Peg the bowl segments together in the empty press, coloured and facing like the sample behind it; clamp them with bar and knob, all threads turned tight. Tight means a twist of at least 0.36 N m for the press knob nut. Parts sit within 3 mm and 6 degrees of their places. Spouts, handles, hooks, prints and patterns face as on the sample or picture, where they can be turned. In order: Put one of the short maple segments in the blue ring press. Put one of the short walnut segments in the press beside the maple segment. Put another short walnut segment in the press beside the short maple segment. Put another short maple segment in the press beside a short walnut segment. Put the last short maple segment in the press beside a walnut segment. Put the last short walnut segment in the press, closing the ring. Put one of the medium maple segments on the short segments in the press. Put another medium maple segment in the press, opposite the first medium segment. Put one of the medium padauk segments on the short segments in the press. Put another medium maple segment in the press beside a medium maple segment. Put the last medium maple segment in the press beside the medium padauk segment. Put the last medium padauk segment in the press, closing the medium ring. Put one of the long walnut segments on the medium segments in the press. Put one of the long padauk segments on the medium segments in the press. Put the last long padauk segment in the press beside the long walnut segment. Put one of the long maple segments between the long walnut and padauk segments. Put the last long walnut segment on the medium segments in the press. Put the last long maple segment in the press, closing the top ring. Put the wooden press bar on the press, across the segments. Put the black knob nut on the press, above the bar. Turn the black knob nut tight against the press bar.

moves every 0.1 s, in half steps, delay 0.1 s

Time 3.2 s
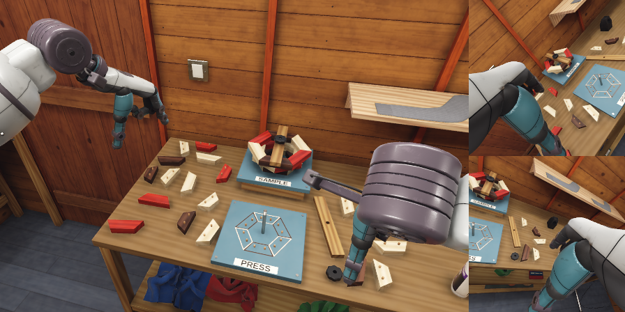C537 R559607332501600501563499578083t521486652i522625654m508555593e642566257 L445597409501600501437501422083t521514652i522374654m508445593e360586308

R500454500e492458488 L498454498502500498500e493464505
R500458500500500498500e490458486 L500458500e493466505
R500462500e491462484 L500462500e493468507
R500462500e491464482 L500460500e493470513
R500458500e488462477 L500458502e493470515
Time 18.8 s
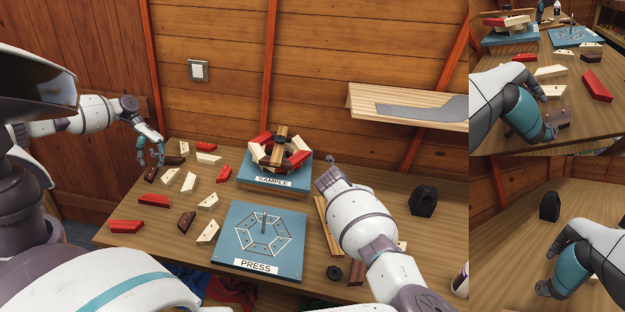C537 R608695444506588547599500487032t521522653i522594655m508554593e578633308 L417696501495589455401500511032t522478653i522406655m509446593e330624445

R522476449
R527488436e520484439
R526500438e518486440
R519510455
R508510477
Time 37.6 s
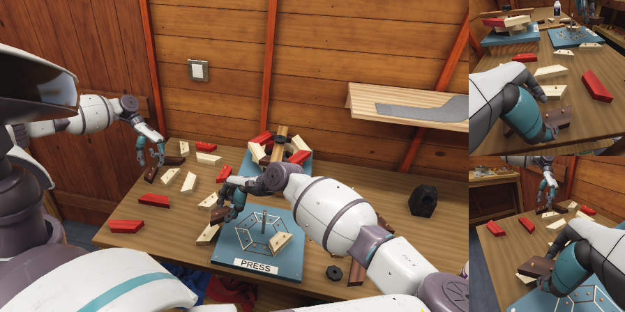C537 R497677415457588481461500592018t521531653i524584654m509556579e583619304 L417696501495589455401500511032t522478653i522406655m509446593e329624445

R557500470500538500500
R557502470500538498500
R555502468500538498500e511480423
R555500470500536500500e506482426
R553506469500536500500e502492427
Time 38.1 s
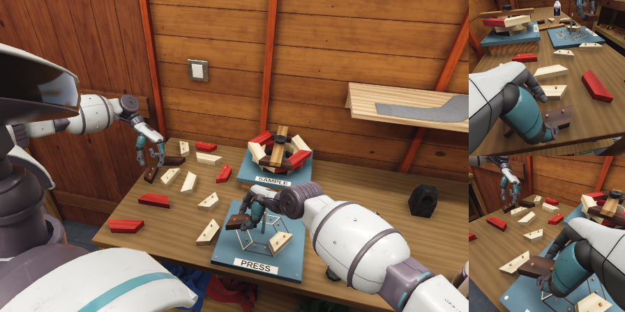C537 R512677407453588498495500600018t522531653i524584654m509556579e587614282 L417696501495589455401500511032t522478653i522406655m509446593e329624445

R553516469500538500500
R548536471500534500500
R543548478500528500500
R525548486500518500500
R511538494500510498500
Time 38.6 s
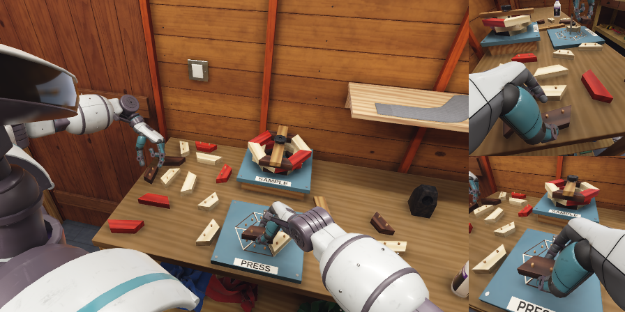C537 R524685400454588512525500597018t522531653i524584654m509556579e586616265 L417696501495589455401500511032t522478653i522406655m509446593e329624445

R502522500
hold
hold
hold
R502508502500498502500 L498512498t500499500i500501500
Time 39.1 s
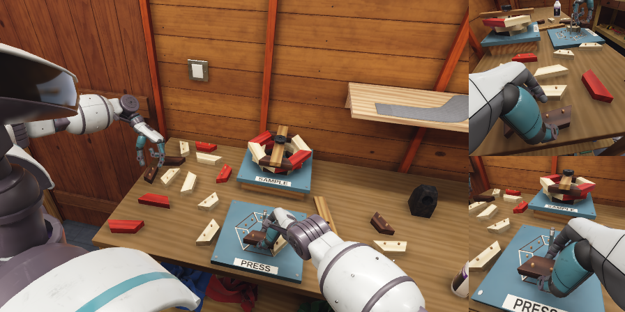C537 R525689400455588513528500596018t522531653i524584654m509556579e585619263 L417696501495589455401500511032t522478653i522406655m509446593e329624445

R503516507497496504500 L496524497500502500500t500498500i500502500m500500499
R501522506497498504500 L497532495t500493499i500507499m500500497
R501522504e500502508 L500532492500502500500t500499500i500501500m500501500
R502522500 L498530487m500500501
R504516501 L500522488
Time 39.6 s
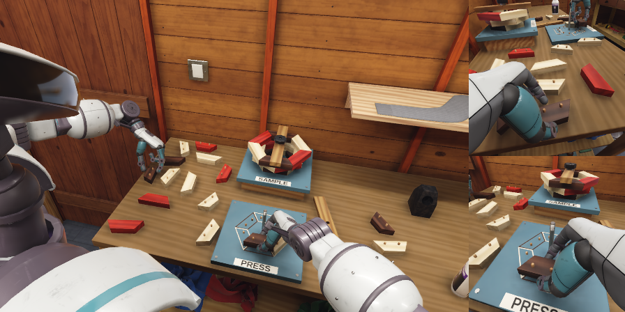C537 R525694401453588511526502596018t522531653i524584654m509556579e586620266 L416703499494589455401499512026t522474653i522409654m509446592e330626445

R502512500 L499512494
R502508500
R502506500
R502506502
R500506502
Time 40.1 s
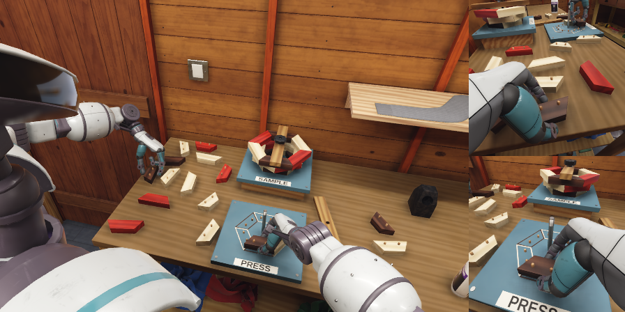C537 R526697401453588512526501596018t522531653i524584654m509556579e585621266 L416705498494589455401500512029t522476653i522407655m509446593e330627444

R500508500
R500510498
R500512500
R500510500
R500508500
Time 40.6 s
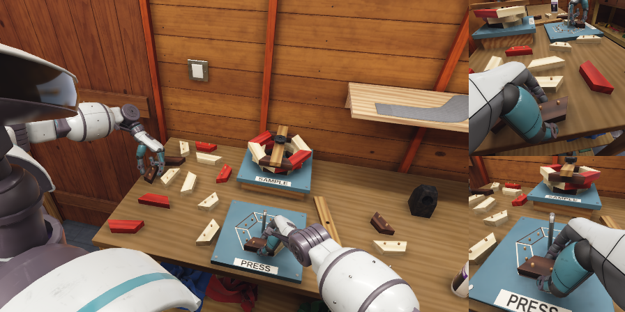C537 R526699401453588512526501596018t522531653i524584654m509556579e585622266 L416705498494589455401499512029t522476653i522407655m509446593e330627444

hold
hold
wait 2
Rt502512497i501488497 Lt500497500i500503500
R500502500t500501500i500499500 L502502500t499495500i500505500
Rt500499500i500501500
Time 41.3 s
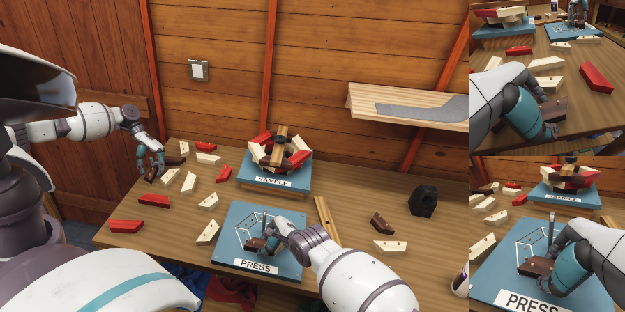C537 R526699401453588512526501596019t522531653i524584654m509556579e585622266 L416705498494589455401499512028t522476653i522408655m509446593e330627444

Lt499496500i500505500
R500500500t500499500i500501500 L500502500t499496500i500505500
R502494500
R502482500t500495500i499504500m500500501 Lt499496500i500502500
R504468501500498500500t500492500i499508500m500499506 L500500500t500495499i501505499
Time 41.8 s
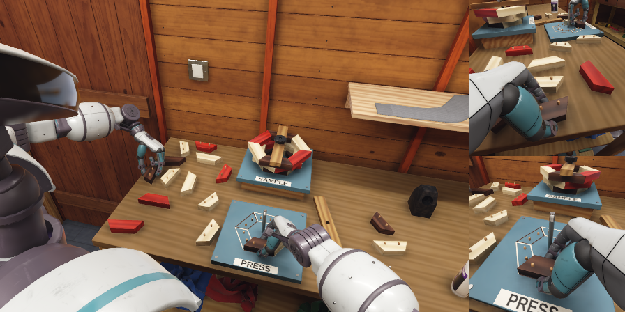C537 R526699401453588512526501596022t522528653i523587655m509556579e585622266 L416705498494589455401499512021t522472653i522414655m509446593e330627444

R521460498500488498500t500494500i499507500m500498509 L500488500t500486497i502514497m500500497
R540460495498476498500m500498509 L504470499t501479495i503521494m500501496
R554470494498470498500i499501500m500500507 L516450491500498500500t501487497i502514497m500500496
R563484492499468496500m500501505 L532440482500496500500t501491498i501510498m500500496
R567494490499464496500 L555444470500494500500m500500496
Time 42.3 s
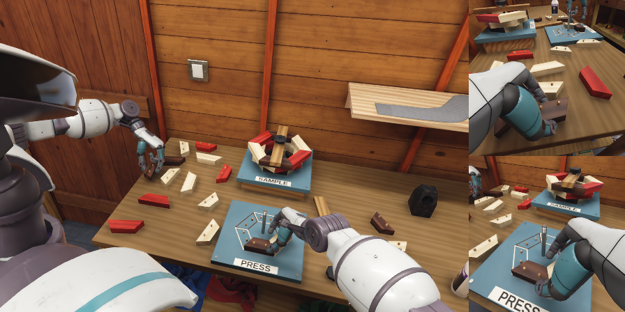C537 R533690400454589505512501599032t522522653i522594655m509554590e587614265 L417699497494589455401499512018t521470653i523416655m509446589e328625444

R567496490501462496500t500501500 L575454457500492500500m500500496e497484504
R567498492501462496500 L587470449500492500500t502488498i502512497m500500496e505492505
R569498493501462496500 L591482450498492498500t502485497i502515496m500500496e513502507
R567498492501462496500 L593492449498492498500t502483496i503517495m500500496
R565502492501462496500 L593498449500490500500t502480495i503519495
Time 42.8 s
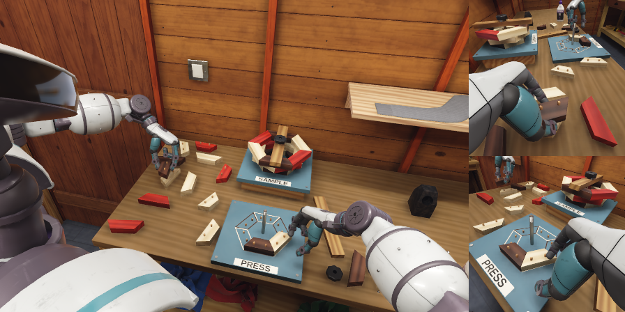C537 R552689397459591490478500598032t522522653i521594655m509555593e587614268 L437688486497589455400499505019t522470653i523416654m509446583e329623445

R567502490501462494500 L593498449500490498500t502483496i503516496m500499498
R567502490501462494500e502502543 L593498449500490498500t502480495i503519495m500499498
R567504490501462494500e501498547 L592500446500490498500t502478494i503521494e534514515
R567502490501462494500 L593500449500490498500t503477494i503522493m500499499e538514515
R569502491501462494500 L593498451500490498500e542516514
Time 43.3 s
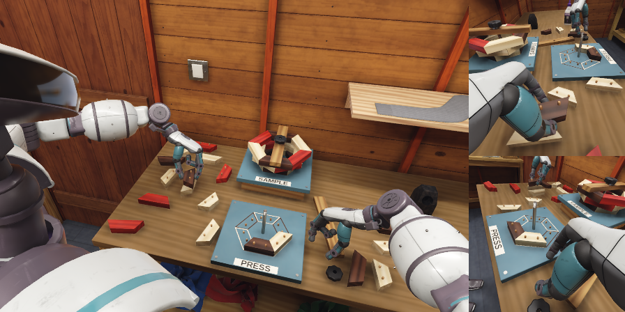C537 R570690393468592479446500584032t522522653i521594655m509555593e587617278 L463688471500589455400499497019t522470653i523416654m509445579e337627448

R567504490501462494500 L592502446498492498500e548518513
R567502490503462496500 L593500449500490498500
R567502490503462496500 L591500448500490498500
R567508488501462494500 L591502448500490500500
R567506490501462494500 L593500449500490500500
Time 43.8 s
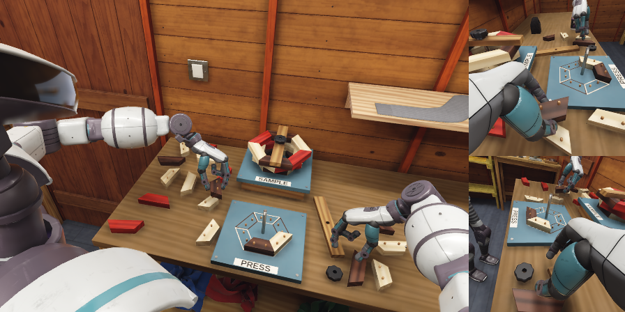C537 R589690390479594474420498560032t522522653i521594655m509555593e586618291 L488688457505589455401499488019t522470653i523416654m509444578e350632452

R567506490503462494500 L593500449500492498500e566512515
R565510488503462494500 L591502448500492498500
R565512488501462494500 L591500448502490498500
R561512489501466496500e483492568 L592498446500490498500
R546514493501474496500e483494556 L593500449500490498500
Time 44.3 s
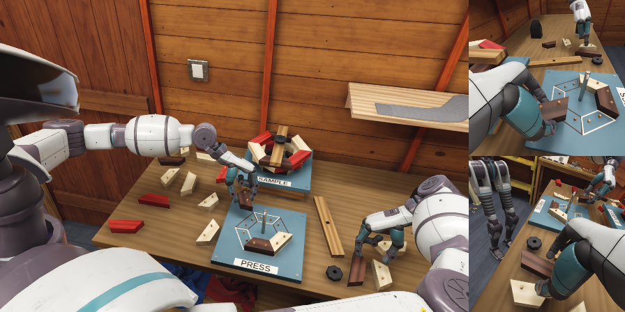C537 R607692386491596473404499529032t522522653i521594655m509555593e583618308 L514688443508589455402499480019t522470653i523416654m509444578e370636455

R531518496501482496500e487500538 L593502449500490500500
R517512497499490496500e492502523 L587504449502492500500
L580508454502492500500
L562504465500492498500
R500500500 L539508477
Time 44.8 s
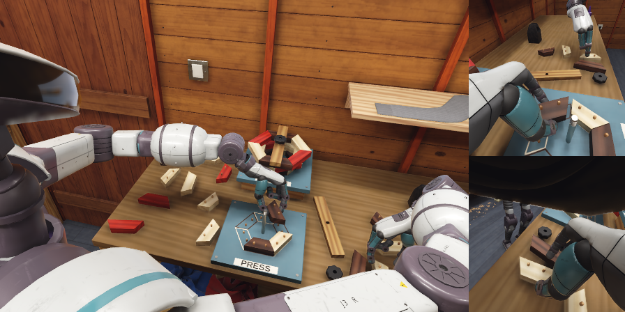C537 R615695385495596473401499515032t522522653i521594655m509555593e580618316 L538689429512589456404499472019t522470653i523416654m509444578e392641454

L518510491t503478494i503521494
Lt502485497i501514497
L500500500t502491498i501509498
hold
hold
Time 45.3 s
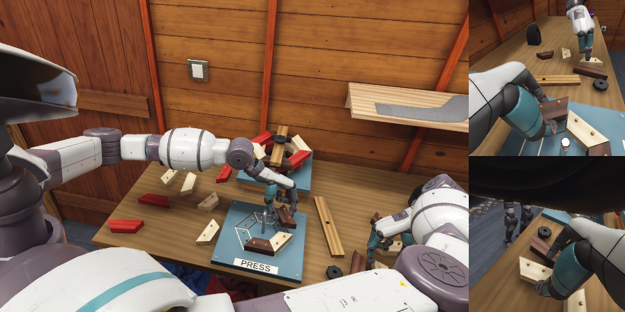C537 R615695385496596473401500515032t522522653i521594655m509555593e580618317 L544690426513589456405499470019t523470653i523416655m509444578e397643453

hold
R499510496t499502500i500497500 L495508503500502500500
R498520491t500502500 L491516504500506498500
R498528489t500510499i501490499m500500498 L491524502498506498500
R498530489502500500500t500502500i500498500m500500501 L496524501e496506497
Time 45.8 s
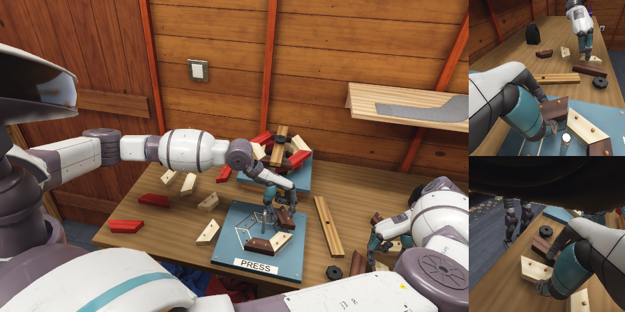C537 R615698384496596473401500515029t521524653i522592655m509555593e580619316 L543692426513589456404500472020t523470653i523416655m509444578e396643453

R498530489t500504499i501494499m499500500 L498524500e498504498
R498524489t500497500i500503500m500500501 L498520498
R499514494 L499514496
Rt500498501 L498508498
R500500500 L500504500
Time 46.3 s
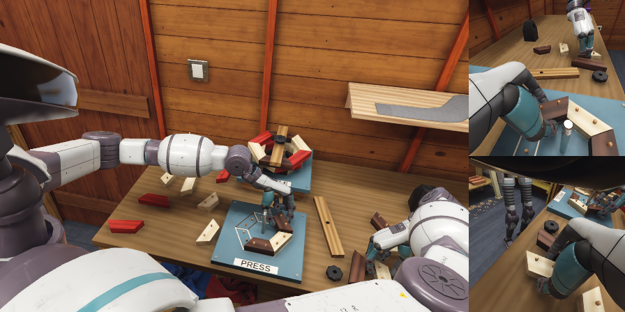C537 R614704382496596473401500515025t522527652i522589654m509554592e580622314 L542698426513589456404500473020t523470653i523416654m509444578e395645452

L500506500
L500506498
L500508500t500490498
L500510500
L500510500
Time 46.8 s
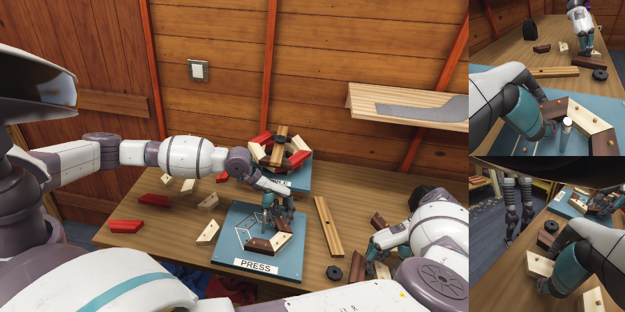C537 R614704382496596474401500515026t521526653i522590654m509554593e580622314 L542699426513589456404500473020t523470653i523416655m509444578e395646452

L500508500
L500508500
Lt500489498i501511498
Lt500486497i502513497
Lt500484497i502516496
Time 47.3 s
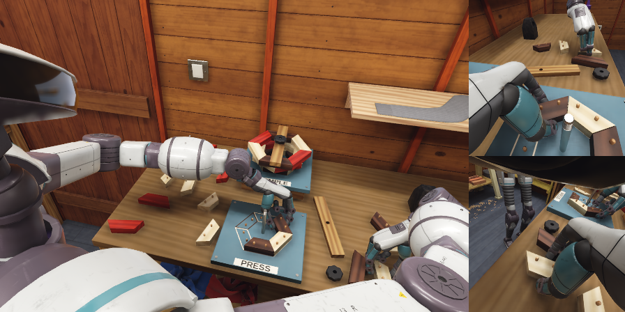C537 R614704382496596474401500515026t521526653i522590654m509554593e580622314 L542701426513589456404500473020t523470653i523416655m509444578e395647451

Lt501482496i503518495
Rt500503500 Lt500485497i502515496
Rt500506500i500496500 Lt500495499i501505499
R500502500 L500504500t500501500i500499500
Rt500505500 L500502500
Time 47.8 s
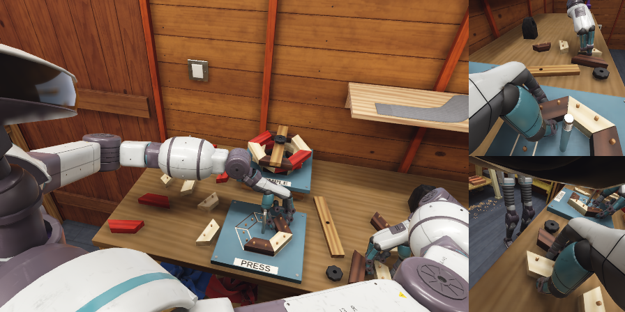C537 R614704382496596473401500515023t522528653i522589654m509554593e580622314 L542701426512589456404500474020t523470653i523416655m509444578e395647451

Rt500501500i500501500 Lt500501500i500499500
Rt500509498i501492499m500500498 L500500500t500502500
Rt501517495i502482496m500499496 L500496500t500504500i500497500
Rt502523493i504476494 L500482500t499508500i499492500m500501504
R502496500m500500496 L496468501500502500500m500502508
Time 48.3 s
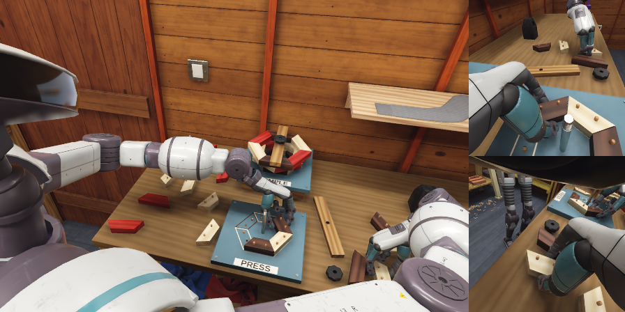C537 R614705381496596473401500515017t521533653i522587654m509554590e580622314 L542700426512589456404500473025t523473653i523412655m509444578e395647451

R500484500t502523494i504476494m500500496 L479456512500512500500t499503500i499496500m500502509
R495468503500502500500i503476493m500500496 L459452525500522500500m500501509
R482448511500510500500m500500496 L440462537500530500500m500500506
R465438522500520500500e517470463 L429482543498536502500t499500500m500499504
R451446531500530500500m500500496e518476459 L424494546498538502500
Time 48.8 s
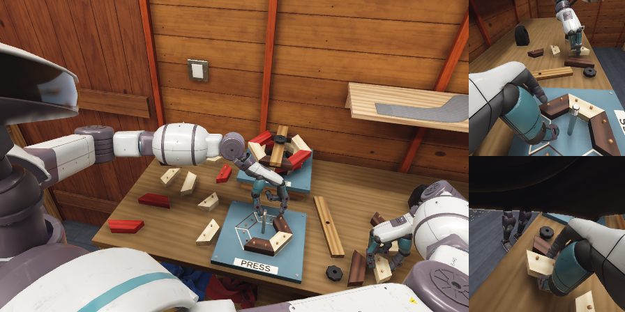C537 R612696383495596474402500520017t521533653i523586654m509554584e582620310 L532690432505589455400501491031t522478653i521406655m509446591e390641454

R442462536500536502500e515488456 L424500546500540500500
R440480537500538502500e512498458 L424506546500540502500m500500501
R440486539502540502500t503523493m500501498e510500457 L424506545498540502500
R437490541502540502500e508502459 L424506546500538502500
R438494539502538502500e505502462 L422508546500538502500
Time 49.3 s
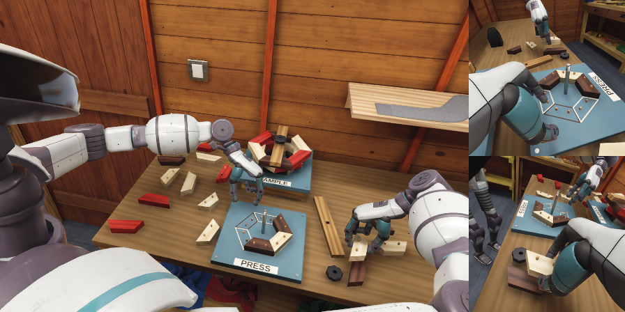C537 R596688394487596476414501551017t521533653i523586654m509555580e585616299 L511690444489589455404501526032t521478653i521406655m509446593e383640455

R436498539502538500500 L422512544499540504500
R438498539502540500500 L426512545499540504500
R438500539504540503500 L429518541500538502500e507490503
R438504539504538503500 L436522537500534502500e506490503
R438500539502538500500 L454522528500524502500
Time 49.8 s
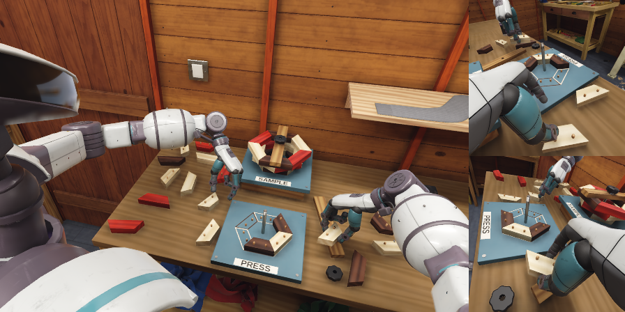C537 R579687405479596482438500578017t521533653i523586654m509555579e586616291 L490693456474589462418501558032t521478653i521406655m509446593e382638455

R436502539502538500500e504492480 L472522517500516502500
R436502539502540500500 L486516508
R438500539502540500500
R438500539502538500500 L500500500
R436502539502538500500e503480507
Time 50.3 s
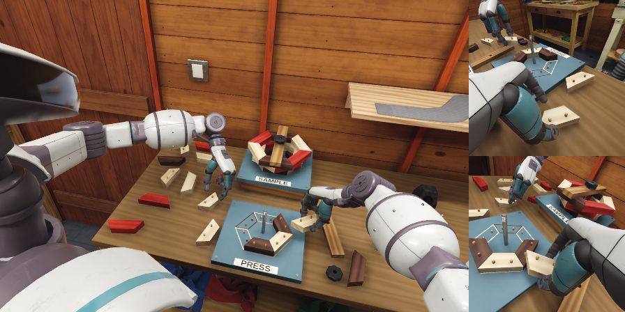C537 R562687416474596491469501595017t521533653i523586654m509555579e587614287 L485696459470588464424500565032t521478653i521406655m509446593e382638455

R436504539502540498500
R436502539502540498500
R436502539502538500500
R436502539502538500500
R438504537502536498500
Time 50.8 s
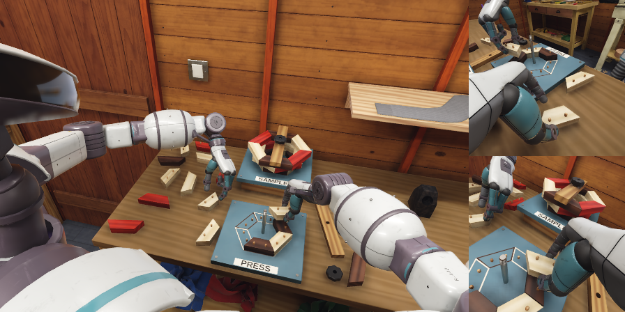C537 R545688427472596501504501600017t521533653i523586654m509555579e587609292 L485697459469588465424500565032t521478653i521406655m509446593e383638456

R445506534502532498500
R458506527502524498500e492518533
R474508517502516498500e494512523
R486506508500508500500e496508511
hold
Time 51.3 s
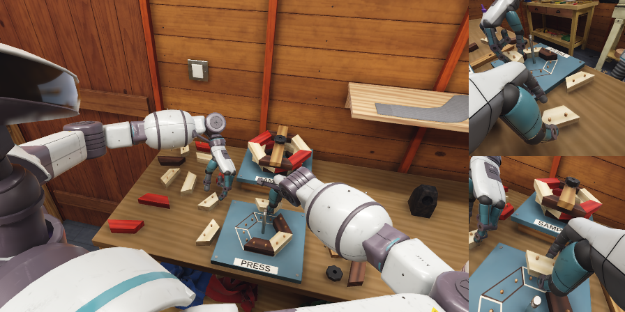C537 R533689434474596508527500596017t521533653i523586654m509555579e586613301 L485697459469588465424500565032t521478653i521406655m509446593e383638456

hold
hold
R501508496502500500500 L496508497t500499500i500502500
R499518494502498500500 L493516493t500497500i500503500
R499524494 L492526490t500493500i501507499m500500497
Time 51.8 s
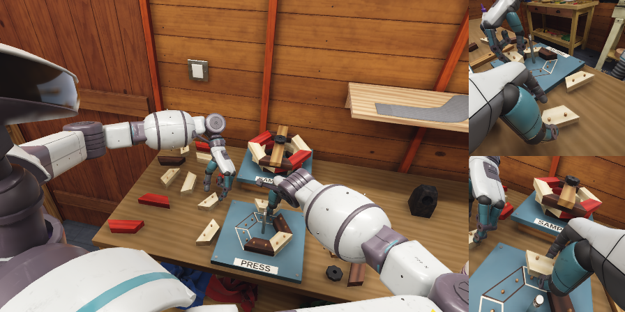C537 R533691434473596508527499596017t521533653i523586654m509555579e585614301 L484698459469588465424500565031t521478653i522407655m509446593e382638455

R501522496 L494528491t500500501i500501500m499500500
R501522496 L494526491t500501500i500498500m500500501
R501518494 L495520493
R501510494 L496512497
R499506494
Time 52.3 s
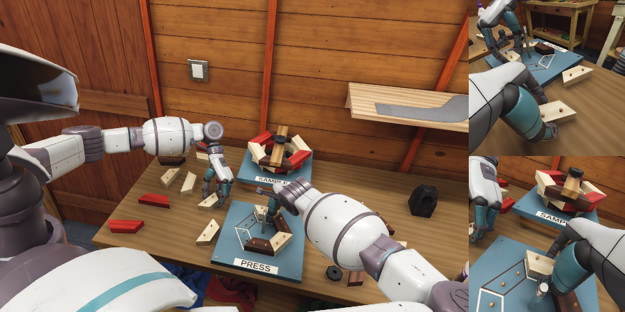C537 R533696432473596508527499596017t521533653i523586654m509555579e585617300 L483704457469588464424500565029t521476653i522408655m509446593e381641454

R498506498
R500506500
R500508500
R500510500
R500510500
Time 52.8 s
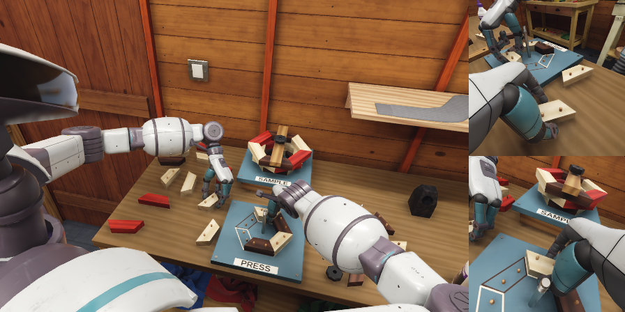C537 R533698432473596508527499596017t521533653i523586654m509555579e585618299 L482704457469588465424500565029t521476653i522408655m509446593e380641454

R500508500
R500508500
R500508500
hold
hold
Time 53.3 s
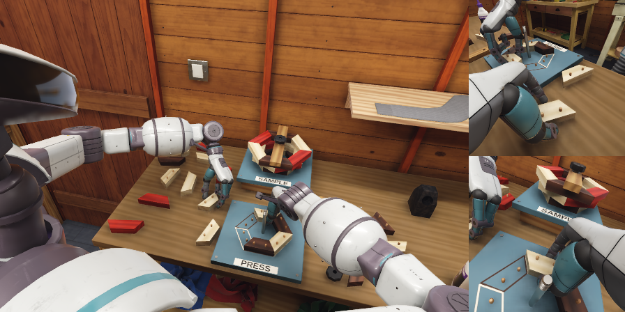C537 R533699432473596508526499596017t522533653i523586654m509555579e584619299 L482704457470588465424500565029t521476653i522408655m509446593e380641454

Rt502512498i502488498 Lt500497500i500503500
R500504500t500500501i500499500 Lt500495500i500505500
Rt500499500i500501500
R500502500 Lt500496500i501505500
R500498500t500500499i500501500 L500500500t500497500i501505500
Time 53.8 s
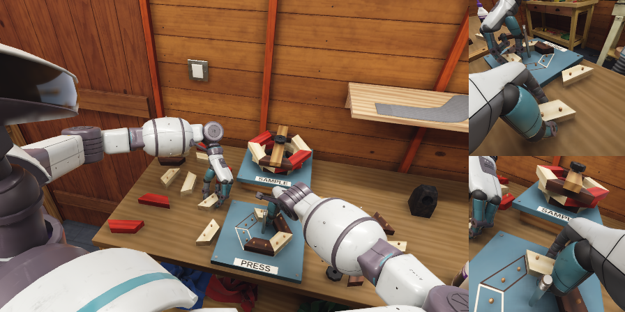C537 R533700432473596508526499596020t522531653i523588655m509555579e584619299 L482704457469588464424500565022t522472653i522412655m509446593e380642454

R500494500t500499500 Lt500497500
R500482500t500495500i499504500m500500501e502484500
R504470499t500490500i499508500m500499507e505478497 L500498500t501488497i501512497m500500497
R527458499500508500500t500492500i499506500m500498509e507476485 L500486500t502479494i503521494m500501496
R554460496500516500500t500496500i500502500m500499509e509478475 L503474496500496500500t502477494i503523493m500501496
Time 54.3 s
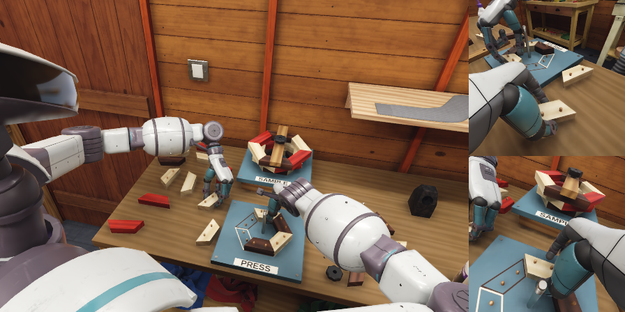C537 R534695432473596508527499596029t522524653i522594655m509554583e585617299 L482704457470588465424500565019t522470653i523415655m509446591e380641454

R580466495500522500500i500499500m500501507e508480467 L514460482500486500500t502476494i504524493m500500496
R598484490500528500500e507490465 L523460466500474500500t502477494m500500496
R606496490500530500500e506496467 L527466454500466500500m500500496
R605498492500530500500m499500501e505498473 L532474451500462498500m500500496
R605500494500530500500e503500476 L532482451498462498500
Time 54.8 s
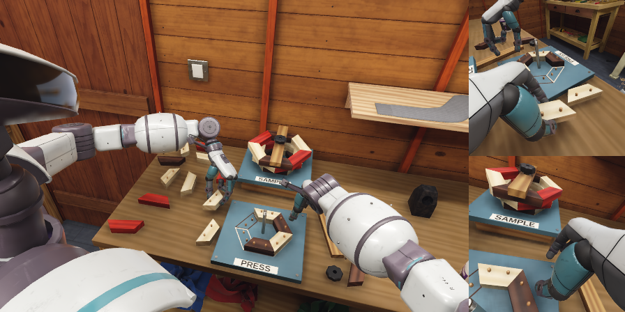C537 R559689430476596514549499587032t521522653i522594655m509555592e587613291 L488695449477589460413499549017t521469653i523416654m509446585e374639454

R605502494500530498500m500500501e501500482 L532486449498462498500i503523493m500500496
R605502492500530498500e501500486 L534488450498460500500
R605504492498530498500e500502490 L534490448498460500500
R605504492498532498500e501502496 L533490447500462498500m500499498
R605506492500532500500e500502500 L533492447500462498500
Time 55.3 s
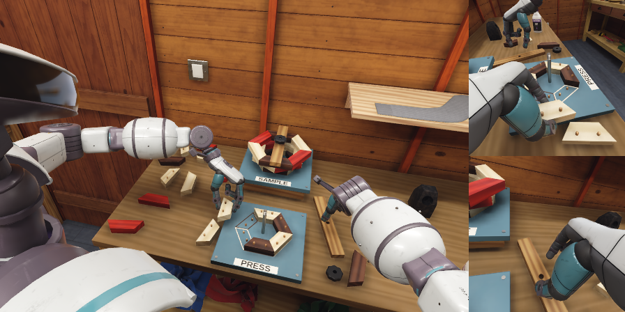C537 R588689428481596520572500570032t521522653i522594655m509554593e587613286 L498691435492588454401499515017t521469653i523416654m509446580e365639453

R605506494500530500500e500504502 L532492449500460498500
R605502494500530498500e498502508 L534490450500462498500
R603506493500530498500e497504514 L530496449498464498500
R603510493500530498500e497506518 L529498455498468498500
R595514494498528498500e497508524 L521500465500476498500
